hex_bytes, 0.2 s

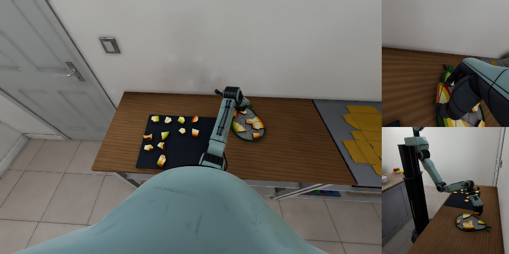R 272 722 594, -1 100 -2, 78 2 63, 32, tips 19 21 148, 19 90 150, 8 53 76, -13 52 68. Base. Camera 1632, 0 83 55, 100 0 0

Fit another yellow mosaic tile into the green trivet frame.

7599DE8017FC804528DB5800800800800800800800800800800800800800800800
